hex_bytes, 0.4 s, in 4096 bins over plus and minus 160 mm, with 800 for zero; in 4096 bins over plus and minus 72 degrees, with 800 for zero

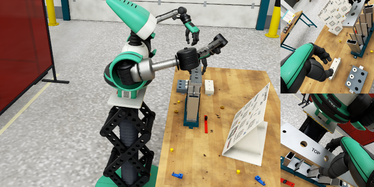R 328 711 1539, -4 100 0, -99 -4 16, 52, tips 16 14 124, 24 81 126, 7 81 125, -10 43 56, -22 42 50. L 343 655 1885, -1 100 0, -71 -1 71, 21, tips 15 -29 124, 24 -64 126, 6 -64 126, -10 -40 66, -21 -39 59. Base. Camera 1012, 0 49 87, 100 0 0

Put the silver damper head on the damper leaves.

65B8238E08008008009C4800800800800800800800800800800800800800800800800800800800800800C93800800800800800800800800800800800800800800800800800800
